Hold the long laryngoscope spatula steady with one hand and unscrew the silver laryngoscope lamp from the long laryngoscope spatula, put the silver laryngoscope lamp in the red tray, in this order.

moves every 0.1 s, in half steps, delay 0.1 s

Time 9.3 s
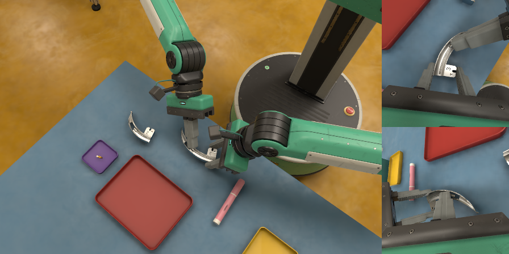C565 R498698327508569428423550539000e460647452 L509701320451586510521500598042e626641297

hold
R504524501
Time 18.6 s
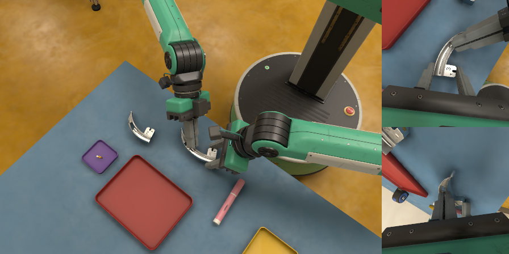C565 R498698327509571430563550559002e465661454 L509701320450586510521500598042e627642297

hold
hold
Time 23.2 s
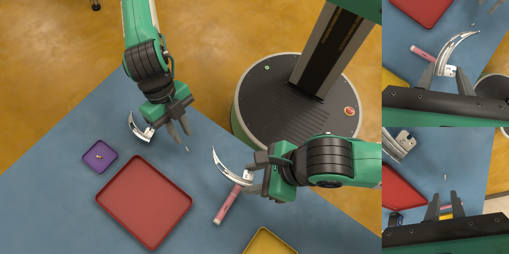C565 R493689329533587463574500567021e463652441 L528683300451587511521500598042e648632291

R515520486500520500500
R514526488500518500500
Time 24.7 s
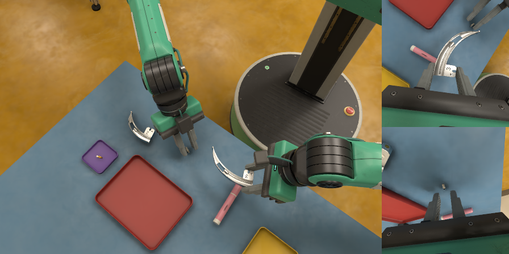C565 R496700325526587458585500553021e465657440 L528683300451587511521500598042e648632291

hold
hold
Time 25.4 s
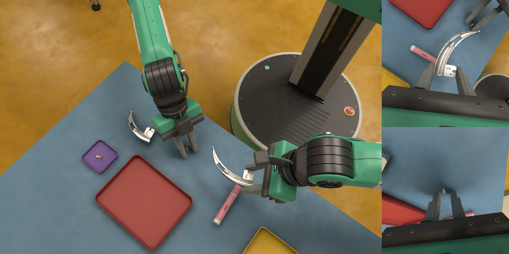C565 R496703325526587458585500553021e465658440 L528683300451587511521500598042e648632291

R502498501
hold
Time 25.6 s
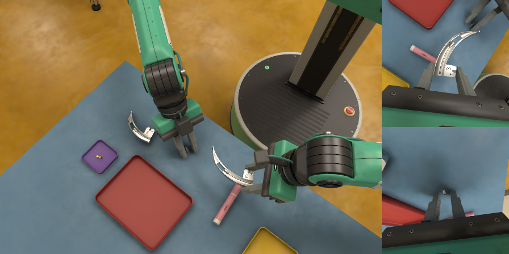C565 R496703325526587457585500553021e465658441 L528683301451587511521500598042e648631291

hold
hold
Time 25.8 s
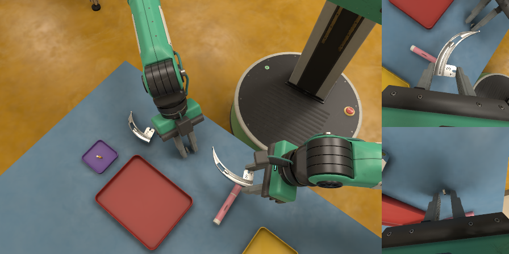C565 R496703325526587458585500553021e465658440 L528683300451587511521500598042e648632291

hold
hold
hold
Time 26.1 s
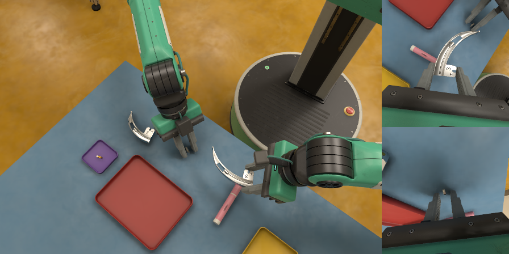C565 R496703325526587458585500553021e465658440 L528683300451587511521500598042e648632291

R502498501500500500486
hold
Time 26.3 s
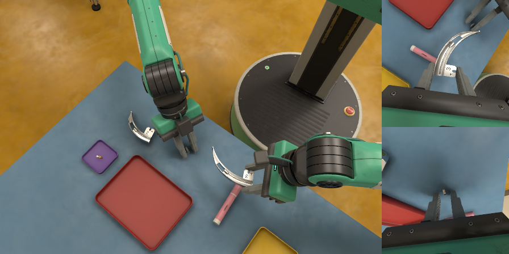C565 R496703325526587458585500553017e465658440 L528683300451587511521500598042e648632291

hold
R502496501500500500497
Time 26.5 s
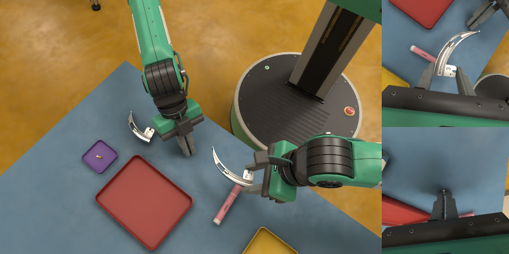C565 R496703325526587458585500553005e465658440 L528683300451587511521500598042e648632291

hold
hold
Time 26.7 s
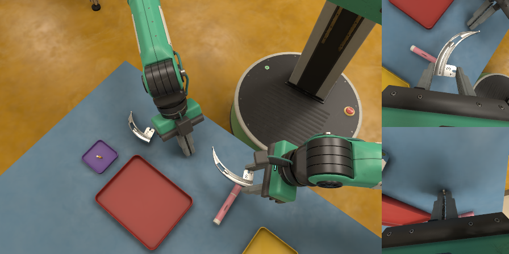C565 R496703325526587458585500553004e465658440 L528683300451587511521500598042e648632291

R502494501500500500508
R502478501
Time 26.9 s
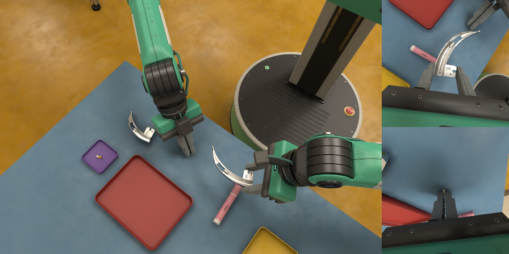C565 R496703325526587458585500553003e465658440 L528683300451587511521500598042e648632291

R502462501
R502470501
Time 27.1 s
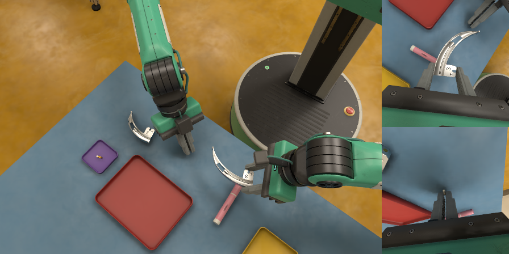C565 R496700325526587458585500552004e465657440 L528683300451587511521500598042e648632291

R503488502
hold
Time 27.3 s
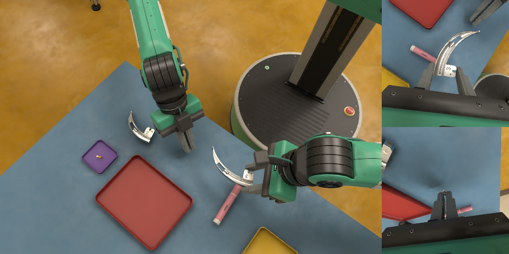C565 R496697326526587458585500553004e465656440 L528683300451587511521500598042e648632291

hold
R502490501
R502482501
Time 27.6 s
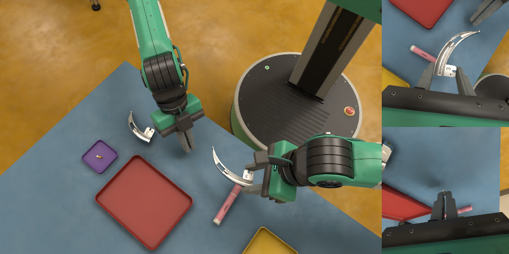C565 R496697326526587458585500553004e465656440 L528683300451587511521500598042e648632291

R500470497500502500500
R494460491 L500498503
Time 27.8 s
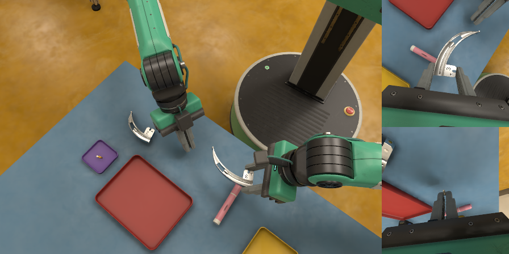C565 R496696326526587458585500553004e464655440 L528683300451587511521500598042e648632291

R481460475499506502500 L497500508
R467468457500510500500 L490504515
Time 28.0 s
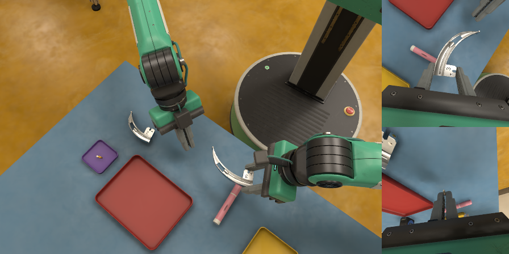C565 R495692325526587457586500552004e464653439 L528683301451587511521500598042e648632291

R450480435500514500500 L477508526
R436492421500518500500 L466512537
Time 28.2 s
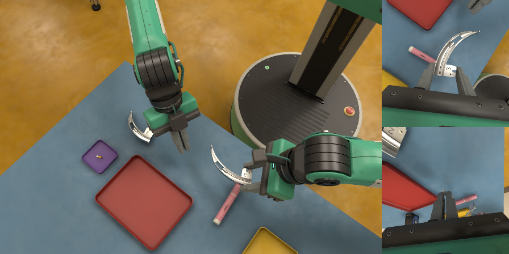C565 R492688320524587457587500549004e465652435 L527684302451587511521500598042e646632291

R431496414497520500500 L457518551
R432498416497520500500 L451520556
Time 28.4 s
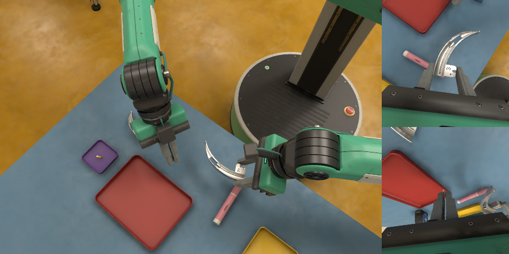C565 R485688311522587455590499543004e466651428 L523685306451587511521500598042e642633292

R441504424499518502500 L452520554
R450514438499516502500 L458520549
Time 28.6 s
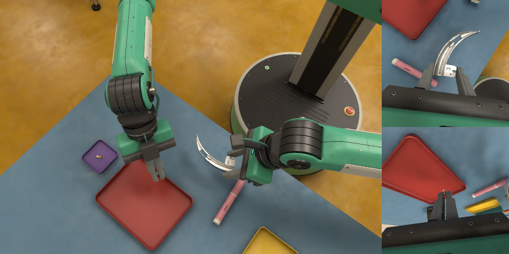C565 R477688302519586453593499536004e469650420 L517688312451587511521500598042e636634293

R468526458499510502500 L468526539
R483536478499506502500 L479530527
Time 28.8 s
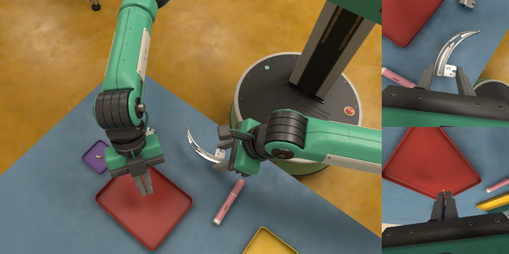C565 R471689294516586453595499531004e472649413 L512690317451587511521500598042e630635295

R494538491 L491532516
R500538500 L498532506
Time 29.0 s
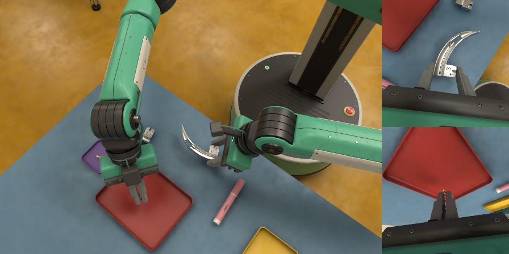C565 R469693292515586452596499529004e474650410 L510694320451587511521500598042e627638296

R502528501 L503526500
R502514501 L503518500
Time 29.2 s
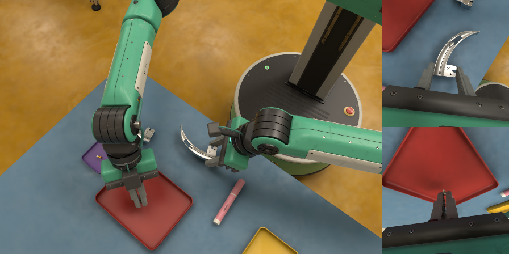C565 R469697291515586452596500528004e475651410 L509698320451587511521500598042e626640297

R503504502 L503510502
R503500502 L503504502
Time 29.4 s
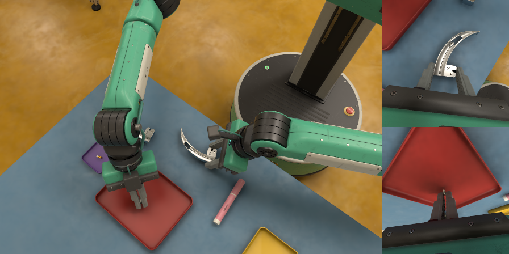C565 R468699291515586452596500528004e476652410 L509700320451587511521500598042e626641297

hold
L502502501500500500518
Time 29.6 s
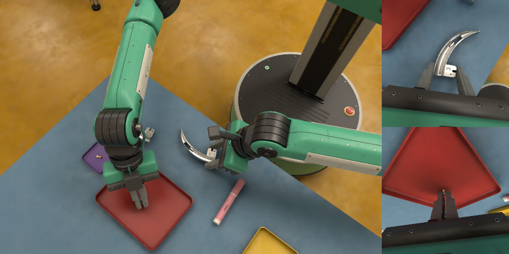C565 R469700291514586452596500528004e476652410 L509701320451586511521500598042e627641297

hold
L502502501
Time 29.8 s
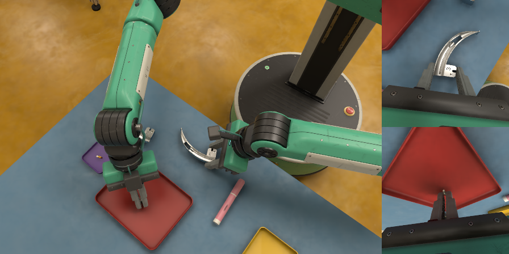C565 R469700291514586452596500528004e476652410 L509701320451586511521500598048e627641297

hold
L503496502
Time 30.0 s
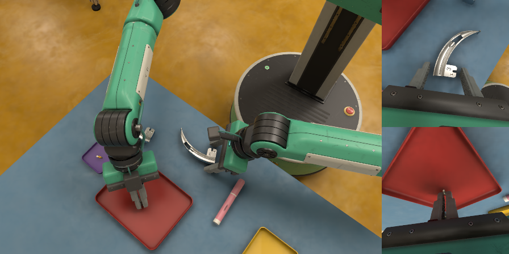C565 R469700291514586452596500528004e476652410 L509701320451586511521500598060e626642297

L504490501
L507484500
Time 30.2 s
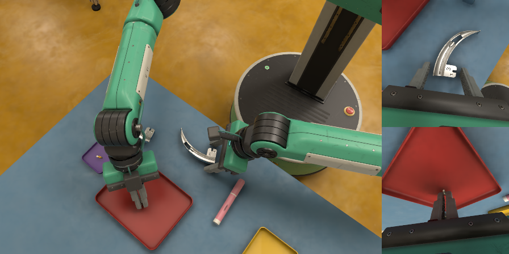C565 R469700291514586452596500528004e476652410 L509701320451586511521500598060e627642297

L511472498
L517462497
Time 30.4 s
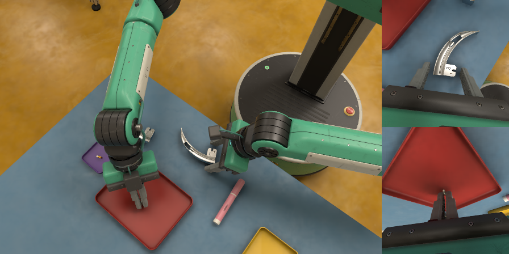C565 R469700291515586452596500528004e476652410 L510700320451586511521500598060e627641297

L525448496e518468488
L532440496
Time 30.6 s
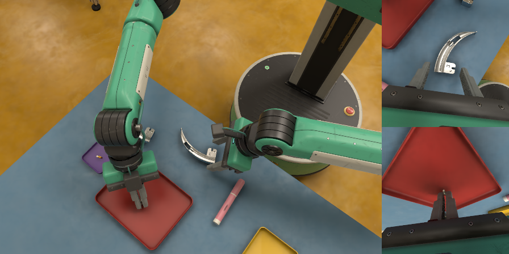C565 R469700291515586452596500528004e476652410 L511696320451586511521500598060e629639296

L540434492
L550432491
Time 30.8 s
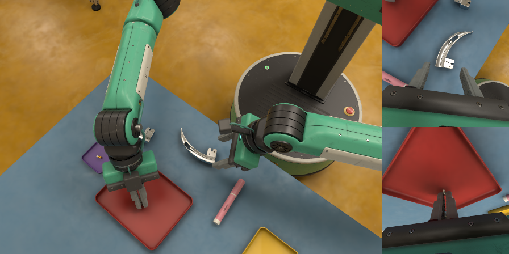C565 R469700291515586452596500528004e476652410 L515689319451586510521500598060e632634294

L557430489
L561432487
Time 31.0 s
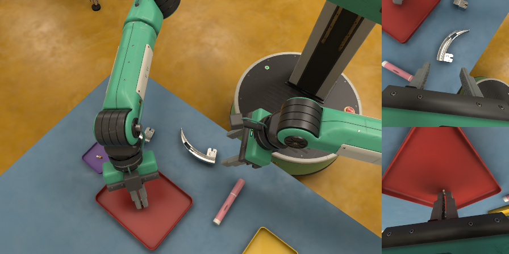C565 R469700291515586452596500528004e476652410 L520682318451586510521500598060e637631293

L554440489
L545450492
